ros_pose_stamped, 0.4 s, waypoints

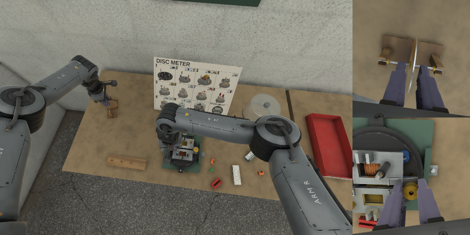R 394 54 98, 0 0 -100, -21 98 0, 22. L 597 436 85, 0 0 -100, -97 -25 0, 20. Base. Head 7 66. Camera 219 7 836, 40 5 -91, 12 -99 0
right_pose: {position: {x: 0.3938, y: 0.0543, z: 0.0975}, orientation: {x: 0.106, y: -0.994, z: 0.001, w: 0.000}}
right_gripper: {position: 0.0217}
left_pose: {position: {x: 0.5965, y: 0.4356, z: 0.0852}, orientation: {x: 0.792, y: -0.611, z: -0.001, w: 0.001}}
left_gripper: {position: 0.0198}
base: {forward: 0.0000, left: 0.0000, turn_left: 0.000}
head: {pan: 0.123, tilt: 1.152}

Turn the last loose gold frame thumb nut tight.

right_pose: {position: {x: 0.3948, y: 0.0544, z: 0.0975}, orientation: {x: 0.098, y: -0.995, z: 0.001, w: 0.000}}
right_gripper: {position: 0.0371}
left_pose: {position: {x: 0.5965, y: 0.4356, z: 0.0853}, orientation: {x: 0.792, y: -0.611, z: -0.001, w: 0.001}}
left_gripper: {position: 0.0017}
